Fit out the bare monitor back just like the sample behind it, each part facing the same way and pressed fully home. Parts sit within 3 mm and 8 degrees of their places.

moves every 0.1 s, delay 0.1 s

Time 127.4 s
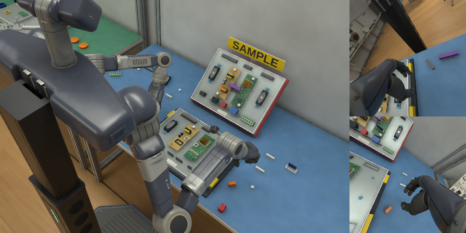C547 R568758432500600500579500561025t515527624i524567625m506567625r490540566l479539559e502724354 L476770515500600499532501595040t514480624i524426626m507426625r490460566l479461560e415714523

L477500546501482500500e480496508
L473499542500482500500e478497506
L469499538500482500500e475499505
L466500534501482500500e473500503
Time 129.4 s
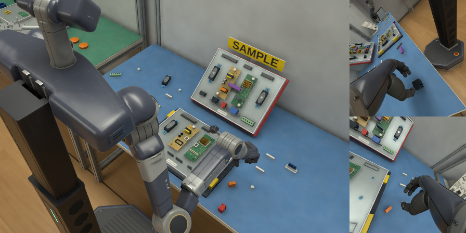C547 R568757432500600500579500561025t515527624i524567625m506567625r490540566l479539559e502724354 L390780552500600500423500564040t514480624i524426626m507426625r490460566l479461560e358725498

L500505499500500500500
hold
hold
hold
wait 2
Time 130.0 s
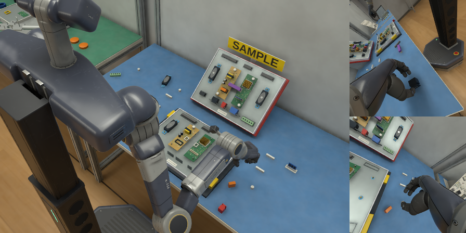C547 R568757432500600500579500561025t515527624i524567625m506567625r490540566l479539559e502724354 L390783551500600500423500564040t514480624i524426626m507426625r490460566l479461560e359725498

L500499499
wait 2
L500503499
L500507500
L500510500
L499512500500499500500
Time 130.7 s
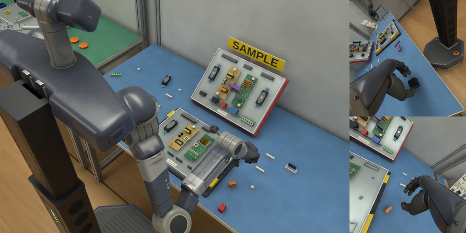C547 R568757432500600500579500561025t515527624i524567625m506567625r490540566l479539559e502724354 L390784551500600500423500564040t514480624i524426626m507426625r490460566l479461560e359725498

L499510499
L500507499
hold
L500501499
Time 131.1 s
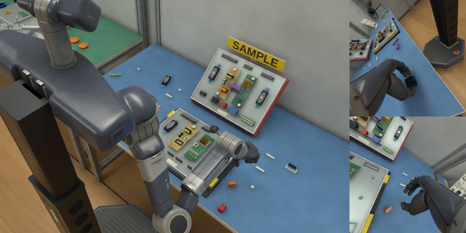C547 R568757432500600500579500561025t515527624i524567625m506567625r490540566l479539559e502724354 L390789551500600500423500563040t514480624i524426626m507426625r490460566l479461560e360726498

Lt501496500i500505500m500504500
Lt501495500i500506500m500505500
Li500506500
Lt500496500i500506500m500505500
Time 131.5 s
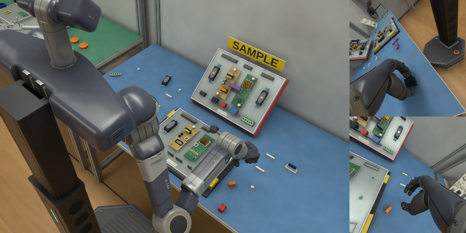C547 R568757432500600500579500561025t515527624i524567625m506567625r490540566l479539559e502724354 L390789551500600500423500563034t515478624i524429626m507429625r490460566l479461560e361726498

Lt500496500i500506500m500505500
Li500506500m500505500
Lt500501500i500501500m500505500
Lt500496499i499503499m500501499
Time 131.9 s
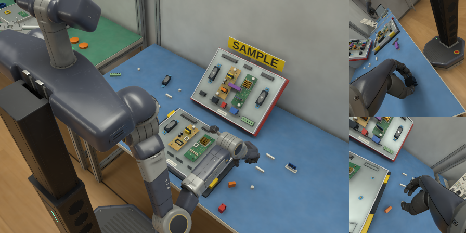C547 R568757432500600500579500561025t515527624i524567625m506567625r490540566l479539559e502724354 L390789551500600500423500563025t515475624i524435626m507434625r490460566l479461560e361726498

Lt501488497i499506498m500503498r500499498l500500498
Lt502481495i499509497m499505497r500500497
Lt502480494i499509497m499507497l501500497
Lt502482495i499510497m499508497r500500497
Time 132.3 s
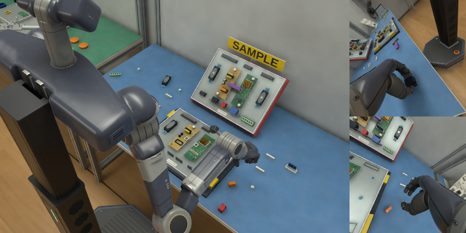C547 R568757432500600500579500561025t515527624i524567625m506567625r490540566l479539559e502724354 L390789551500600500423500563023t515474624i524436626m507435625r490460564l479461558e361726498

Lr500500497l501499497
hold
Li498510497r500500497l500500498
L499498499l500500498
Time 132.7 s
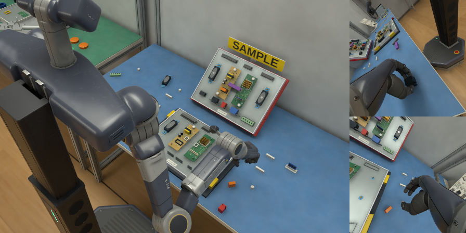C547 R568757432500600500579500561025t515527624i524567625m506567625r490540566l479539559e502724354 L390789551500600500423500563022t515473624i524436625m506435625r491460561l479460555e361726498

L499492499r499499497l500500498
L500484500
L503472500500499500500m500507498l500499498e493495500
L508461500500498500500e492494501
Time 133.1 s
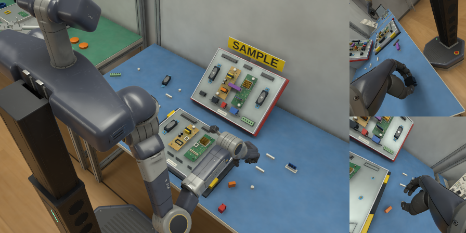C547 R568757432500600500579500561025t515527624i524567625m506567625r490540566l479539559e502724354 L390786551500600500423500563022t515473624i524436625m506435625r490459558l479460553e360726498

L522461502500495500500r500499499
L537467503500491500500
L547478502500489500500
L552488501500487499500r500498499l500499499
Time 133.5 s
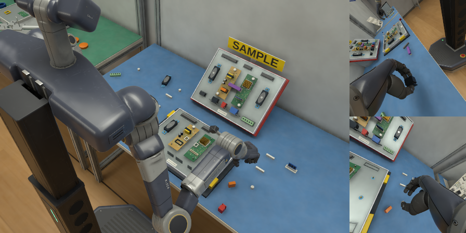C547 R568757432500600500579500561025t515527624i524567625m506567625r490540566l479539559e502724354 L399770553500600500418500557022t515473624i524436625m506435625r490459557l478459551e359725499

L554495499500486499500
L554498497500485500500
L553499494500484500500e516509498
L553500490500484499500e516509496
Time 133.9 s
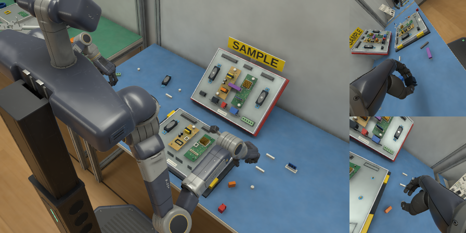C547 R568758432500600500579500561025t515527624i524567625m506567625r490540566l479539559e502724354 L423767553499600500408500538022t515473624i524436625m506435625r490457556l478458550e368729500

L553500487501484499500e518511493
L552500484501483500500e518511491
L550500479500482500500e518512488
L548499475500482499500e518512485
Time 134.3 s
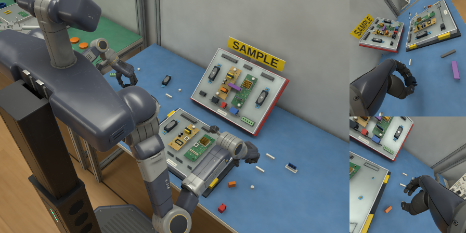C547 R568758432500600500579500561025t515527624i524567625m506567625r490540566l479539559e502724354 L447767549500600499401500514022t515473624i524436625m506435625r490457556l478458550e375733498

L545499470501482499500e517512482
L542500466501481500500
L539499462501481500500
L536499459500482499500
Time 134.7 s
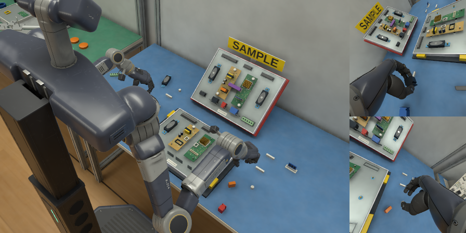C547 R568758432500600500579500561025t515527624i524567625m506567625r490540566l479539559e502724354 L468767536500600500401500486022t515473624i524436625m506435625r490457556l478458550e383738491

L531500456500482499500
L527500453500482500500
L523499451500483500500
L520499450500484500500
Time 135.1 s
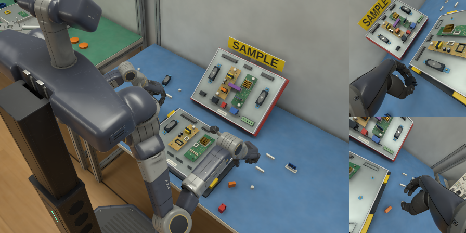C547 R568758432500600500579500561025t515527624i524567625m506567625r490540566l479539559e502724354 L483767517500600499409500459022t515473624i524436625m506435625r490457556l478458550e391742482

L516500449500484500500
L513500448501484500500e516498512
L511500447500485500500e523496518
L509501447500486499500e531494517
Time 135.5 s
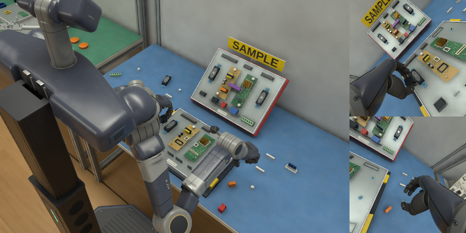C547 R568758431500600500579500561025t515527624i524567625m506567625r490540566l479539559e502724354 L492767494500600500421500439022t515473624i524436625m506435625r490457556l478458550e397742482

L506503448500487499500
L504505453499488500500
L501510465499491500500
L500515478499495500500
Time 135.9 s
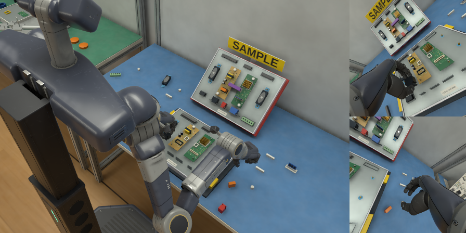C547 R568758432500600500579500561025t515527624i524567625m506567625r490540566l479539559e502724354 L496768472500600500435500424022t515473624i524436625m506435625r490457556l478458550e411739487

L499514490
L499510497
L498506500500500500500
hold
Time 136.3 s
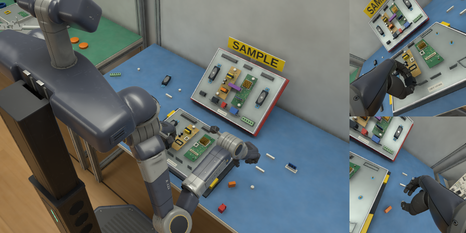C547 R568758432500600500579500561025t515527624i524567625m506567625r490540566l479539559e502724354 L496774466500600500439500421022t515473624i524436625m506435625r490457556l478458550e413739485

hold
hold
Lt501482495m500508497
hold
hold
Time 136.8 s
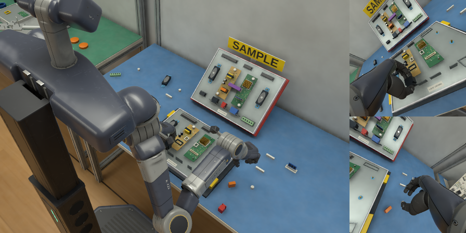C547 R568758431500600500579500561025t515527624i524567625m506567625r490540566l479539559e502724354 L496775466500600500439500421022t515473624i524436625m506435625r490457556l478458550e413739485

L498499500
hold
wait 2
L499500500
L498501500500500499500
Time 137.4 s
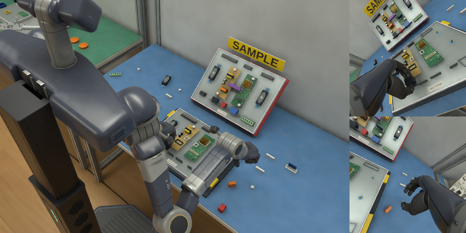C547 R568758432500600500579500561025t515527624i524567625m506567625r490540566l479539559e502724354 L496775466500600500439500421022t515473624i524436625m507435625r490457556l478458550e413740485

L498502501
L498502501500500499500
L498501500501500499500
L499501500
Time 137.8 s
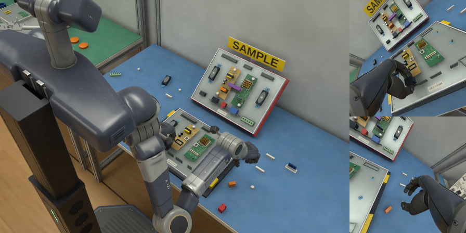C547 R568758432500600500579500561025t515527624i524567625m506567625r490540566l479539559e502724354 L496776466501600500439501421022t515473624i524436625m507435625r490457556l478458550e412740485

L499502500500500499500
L499504500
L498505500
L498505500
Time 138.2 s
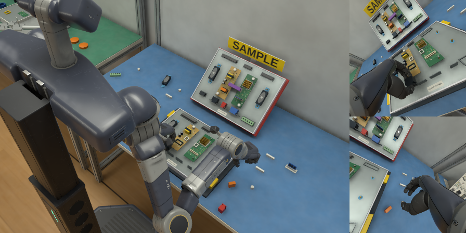C547 R568758432500600500579500561025t515527624i524567625m506567625r490540566l479539559e502724354 L496777466502600500439502421022t515473624i524436625m507435625r490457556l478458550e411740484

L499504500
L499504500
L499505500
L499505500
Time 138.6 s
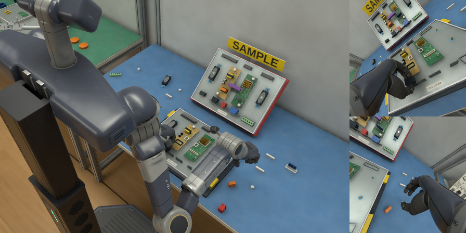C547 R568758432500600500579500561025t515527624i524567625m506567625r490540566l479539559e502724354 L496779466502600500439502421022t515473624i524436625m507435625r490457556l478458550e410741484

L499504500
L499504500
L498504500
L498504500
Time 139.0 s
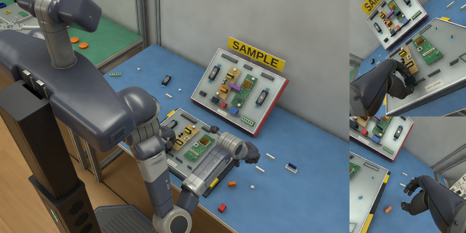C547 R568758432500600500579500561025t515527624i524567625m506567625r490540566l479539559e502724354 L496782467502600501439502421022t515473624i524436625m507435625r490457556l478458550e409741483

L499503500
hold
hold
L499501500
L499500500t502486497i499507498m499506498
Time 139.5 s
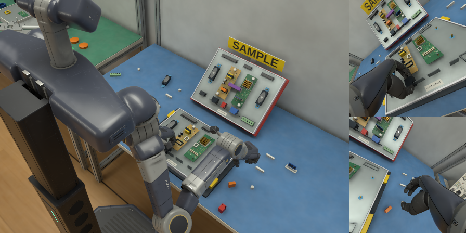C547 R568758432500600500579500561025t515527624i524567625m506567625r490540566l479539559e502724354 L496782467502600500439502421022t514473624i524436625m507435625r490457556l478458550e409741483

Lt501495499i500502499m500502499
Lt500501500i500499500m500499500
L498500499t500502500i500498500m500498500
Lt500503500i500497500m500497500
Lt500504500i500496500m500496500
Lt500503500
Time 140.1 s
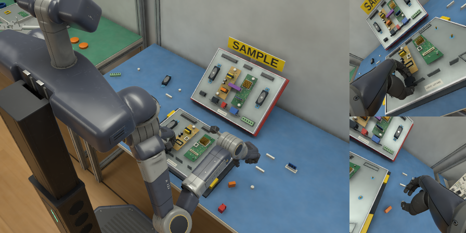C547 R568758432500600500579500561025t515527624i524567625m506567625r490540566l479539559e502724354 L496782466502600500439502421027t514476624i524434625m506433625r490457556l478458550e409741483

Lt500501500i500496500m500497500r500502504l500501503
Li500497500r500501503
Lr500501503
Li500498500r500500502l500500502
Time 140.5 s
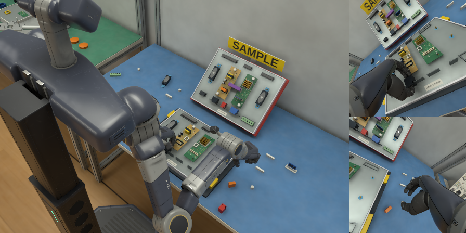C547 R568758431500600500579500561025t515527624i524567625m506567625r490540566l479539559e502724354 L496782466502600500439502421033t514478624i524430625m507429625r490458558l478459553e409741483

hold
Lr500500502
R499499501 L499498500l501500501
R502499506500499500500 L499493500r500501501
R506499513499497500500 L499485501t501503500i500498500m500497500r500500502l500500501e506498506
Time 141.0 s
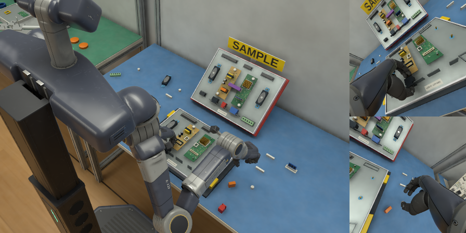C547 R569758432500600500579500561025t515527624i524567625m506567625r490540566l479539559e502724354 L496782466502600501439502421034t514478624i524428625m506429625r490458561l478459555e409741483

R512499524500495500500e529493510 L499472503r500501503l500500502
R518499535500492500500e538490516 L500462507r500501503
R523499542500489499500e543486523 L502459519r500501503
R525499545500487499500e543483527 L504463533500499501500l500500501
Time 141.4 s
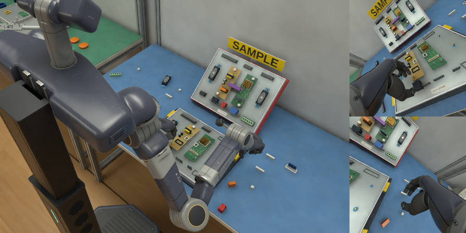C547 R575758444499600500573501569025t515527624i524567625m506567625r490540566l479539559e514721359 L496768469502600500439502421039t515480624i524426625m507426625r490460564l478459557e413740486

R525499542500485499500e540481529 L505473544
R524499536501483499500 L504483549500499500500l501502502
R521499523501482499500 L502491552500498499500l501502502
R515500508501482499500 L500497553500498500500
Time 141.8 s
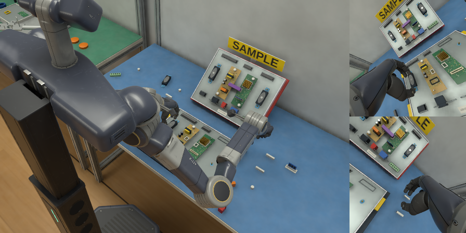C547 R586758462500600499554501584025t515527624i524567625m506567625r490540566l479539559e532713372 L498758489502600500440501420040t515481624i524426625m507426625r490460566l479460558e413737492

R509504491501481499500 L496499553500498500500
R504509477501481500500 L493499553
R498514464500483500500 L489500552501498500500e487498510
R493518455500484500500 L485500552
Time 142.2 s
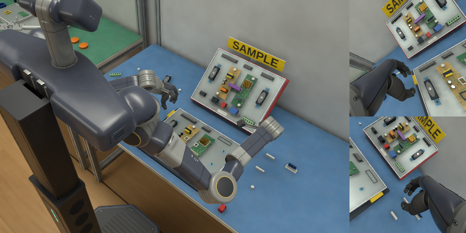C547 R590761457500600500528500596025t515527624i524567625m506567625r490540566l479539559e535710374 L496758513501600500442501418040t515481624i524426625m507426625r490460566l479461559e408737495

R490522452500486500500 L480499550500498500500
R489524453500488500500e481509483 L475499548500497500500
R489527457500491500500e483508486 L470500545
R490528464500493500500e486508492 L466500541500498500500
